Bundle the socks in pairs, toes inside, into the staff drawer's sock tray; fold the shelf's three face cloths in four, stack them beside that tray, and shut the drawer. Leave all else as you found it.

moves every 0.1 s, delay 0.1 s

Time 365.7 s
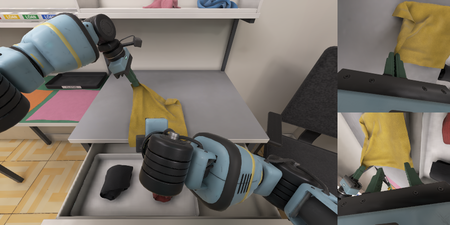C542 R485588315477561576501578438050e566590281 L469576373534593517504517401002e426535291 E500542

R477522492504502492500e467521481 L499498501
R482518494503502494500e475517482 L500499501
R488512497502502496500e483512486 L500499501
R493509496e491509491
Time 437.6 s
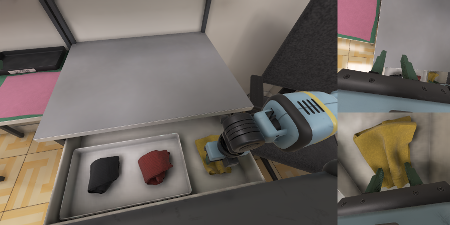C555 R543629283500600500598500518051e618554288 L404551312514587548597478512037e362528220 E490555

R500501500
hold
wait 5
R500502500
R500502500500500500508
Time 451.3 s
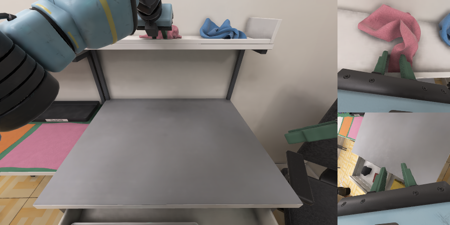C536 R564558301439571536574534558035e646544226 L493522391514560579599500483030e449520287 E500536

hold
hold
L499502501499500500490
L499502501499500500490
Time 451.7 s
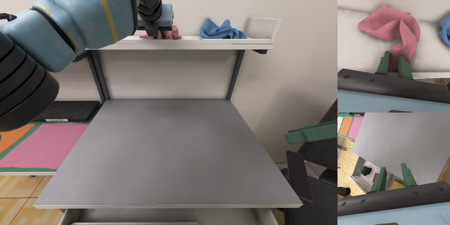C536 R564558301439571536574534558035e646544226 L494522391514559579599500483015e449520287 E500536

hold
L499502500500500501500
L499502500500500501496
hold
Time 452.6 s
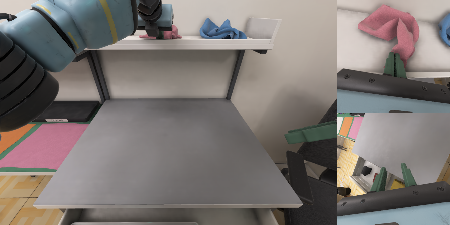C536 R564558301439571536574534558035e646544226 L493522391514560579599500483003e449520287 E500536

hold
hold
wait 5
L499495500501499500500
L498487500502499500500
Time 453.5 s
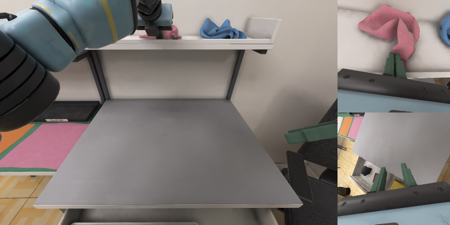C536 R564558301439571536574534558035e646544226 L493522391514560579599500483003e450520287 E500536

L498476499503500500500
L499470497504500500500
L498466495506500499500
L497463495507499499500
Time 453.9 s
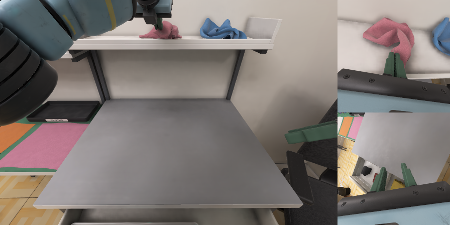C536 R564558301439571536574534558035e646544226 L493512390514556582599500483003e452516285 E500536

L496461493507499499500
L498461490508500499500
L496462489509500499500
L496463489508500498500
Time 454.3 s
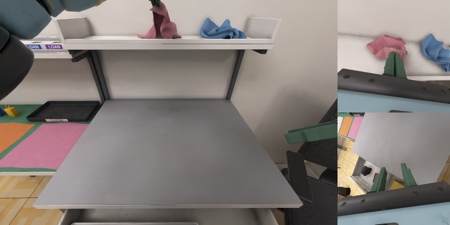C536 R564558301439571536574534558035e646544226 L491495386514546588599501484003e449510282 E500536

L496463487508500498500e486485493
L497464485508500499500
L496465484507500499500
L496466484506501499500
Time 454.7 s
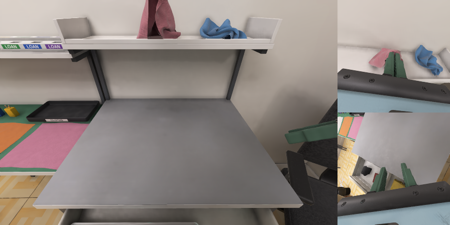C536 R564558301439571536574534558035e646544226 L490479380515535593599500484003e443504280 E500536

L496467482506501499500
L496468480506500499500
L496469478506500499500
L496469477506500499500e492493497
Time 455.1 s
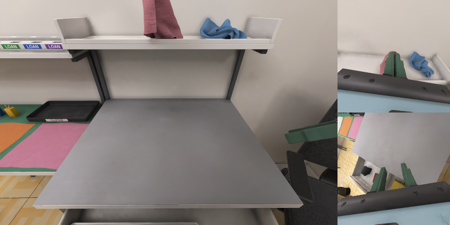C536 R564558301439571536574534558035e646544226 L488465372516526595599500484003e438500277 E500536

L496472478505500499500e494498498
L496476480504500499500e496499499
L497481483504500499500e497499501
L498486487503499500500
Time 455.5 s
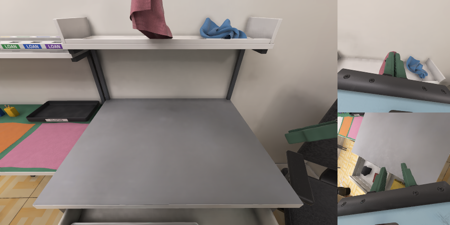C536 R564558301439571536574534558035e646544226 L486454363516519597599500483003e435498275 E500536

L499493494
L500497498
hold
hold
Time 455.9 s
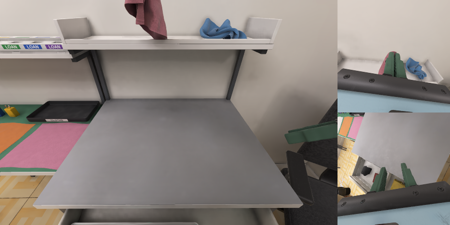C536 R564558301439571536574534558035e646544226 L486451360515518597599500484003e434497275 E500536

hold
hold
hold
hold
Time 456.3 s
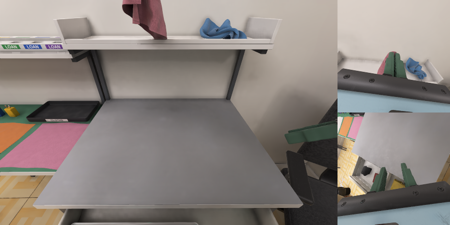C536 R564558301439571536574534558035e646544226 L486451360515518597599500484003e435497275 E500536

hold
hold
hold
hold
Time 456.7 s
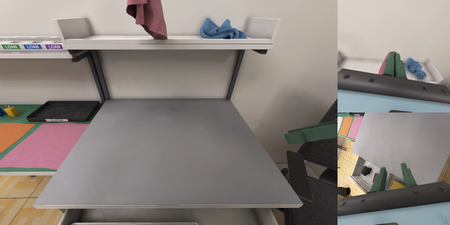C536 R564558301439571536574534558035e646544226 L486451360515518597599500484003e435497275 E500536

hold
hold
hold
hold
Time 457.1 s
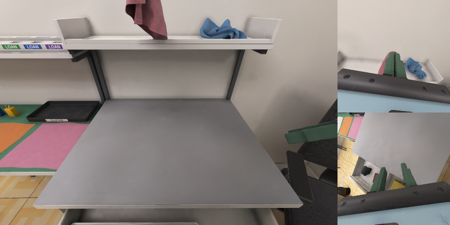C536 R564558301439571536574534558035e646544226 L486451360515518597599500484003e435497275 E500536

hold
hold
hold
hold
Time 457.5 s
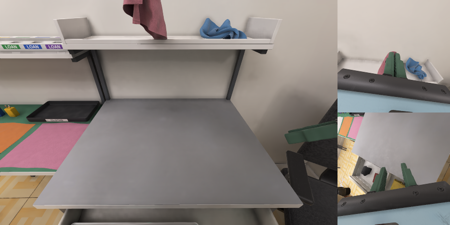C536 R564558301439571536574534558035e646544226 L486451360515518597599500484003e435497275 E500536

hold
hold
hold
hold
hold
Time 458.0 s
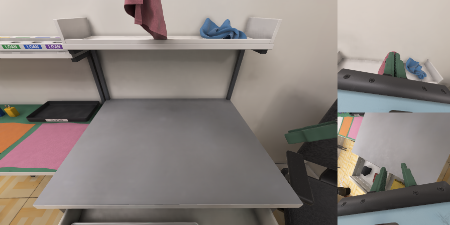C536 R564558301439571536574534558035e646544226 L486451360515518597599500484003e435497275 E500536

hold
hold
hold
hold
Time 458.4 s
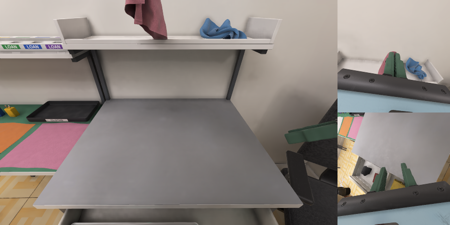C536 R564558301439571536574534558035e646544226 L486451360515518597599500484003e435497275 E500536

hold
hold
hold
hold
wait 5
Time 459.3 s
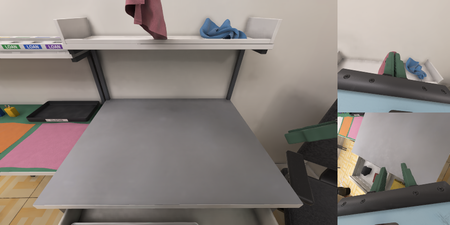C536 R564558301439571536574534558035e646544226 L486451360515518597599500484003e435497275 E500536

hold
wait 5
R497499502502498501500 L499501495500502500500
R493497504505496503500 L498503488500503500500
R489495507508495504500 L496506483499504500500
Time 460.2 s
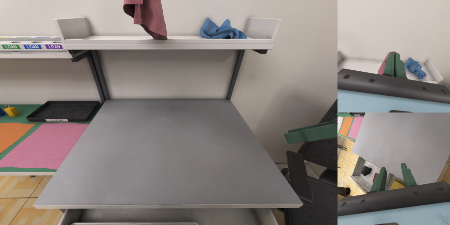C536 R564558301438570536573534559035e646544226 L486451359517518597599500483003e433498275 E500536

R487494508510493505500 L496508479499505500500
R485494510511492506500 L497510477499507500500
R484493510512491507500 L497513476498507500500
R483493510513491507500 L497515478498507501500
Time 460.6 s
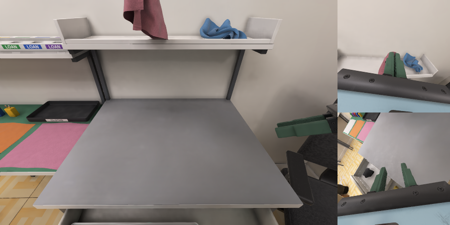C536 R559556304430560538564531570035e646545227 L485454351524518595597500476003e424501276 E500536

R483494509513491507500 L498516480498507501500
R483494508512492506500 L499519484497507501500
R483494508510493505500 L499521486497506501500
R483495508509493505500 L500523487497505501500e483511500
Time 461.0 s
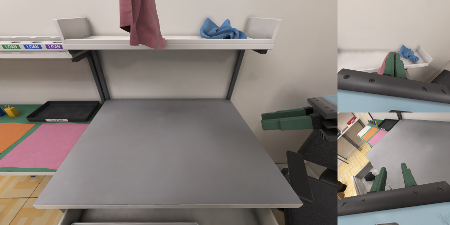C536 R551553308419545538552522583035e645546231 L484461342533521592594500466003e415507277 E500536

R484495508509494505500 L500525488497505501500
R485495507509494505500 L500528489496505502500
R484496507509494505500 L500531490496505502500
R484496507509494505500 L500533491496504502500
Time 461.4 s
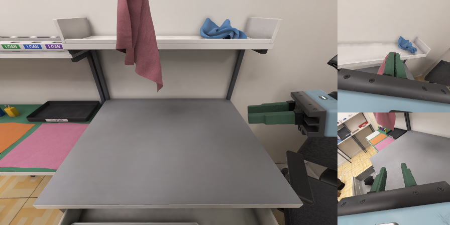C536 R544551311413534535542514590035e644548236 L484472337539526588591500459003e408512278 E500536

R484495507508494504500 L500535492496504501500
R486496506507494504500 L501535493497505501500
R487497505507495504500e495505512 L500532496497504501500e487517500
R490498503506496503500e495503510 L500526498497503501500
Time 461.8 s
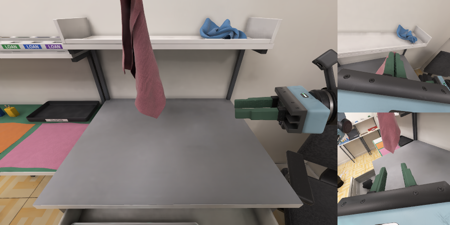C536 R538549314408524531533505594035e641551243 L484487333544531584589500454003e402521279 E500536

R493498502505497502500 L501520498498503501500
R496499501 L501512499
hold
hold
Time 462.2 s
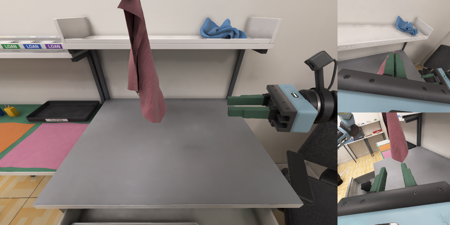C536 R534548315406519528528500596035e640552246 L484495332547534582587499450003e398525278 E500536

hold
hold
hold
hold
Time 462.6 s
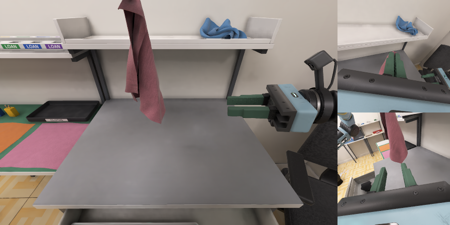C536 R534548315406519528528500596035e640552246 L484495332547534582587499450003e398526278 E500536

hold
hold
hold
hold
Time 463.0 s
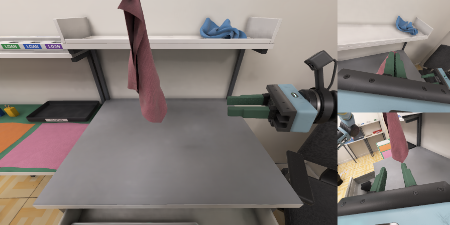C536 R534548315406519528528500596035e640552246 L484495332547534582587499450003e398525278 E500536

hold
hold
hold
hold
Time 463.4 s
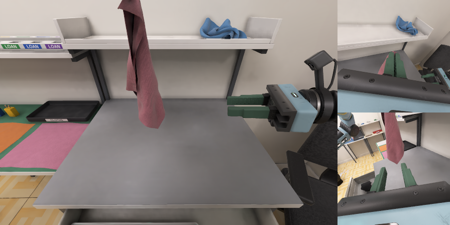C536 R534548315406519528528500596035e640552246 L484495332547534582587499450003e398525278 E500536

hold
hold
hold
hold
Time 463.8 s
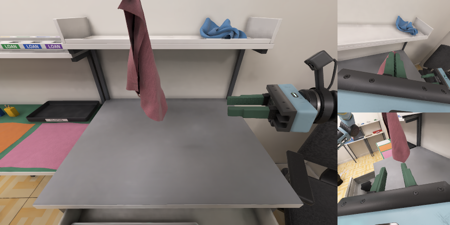C536 R534548315406519528528500596035e640552246 L484495332547534582587500450003e398525278 E500536

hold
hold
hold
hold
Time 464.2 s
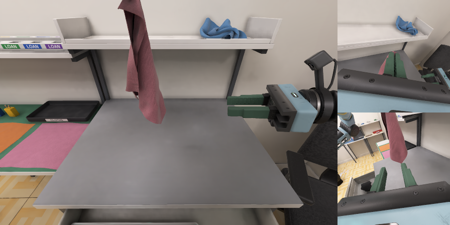C536 R534548315406519528528500596035e640552246 L484495332547534582587499450003e398525278 E500536

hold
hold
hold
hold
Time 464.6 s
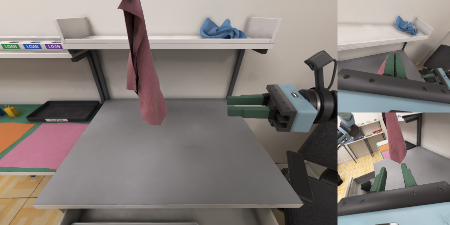C536 R534548315406519528528500596035e640552246 L484495332547534582587500450003e398525278 E500536

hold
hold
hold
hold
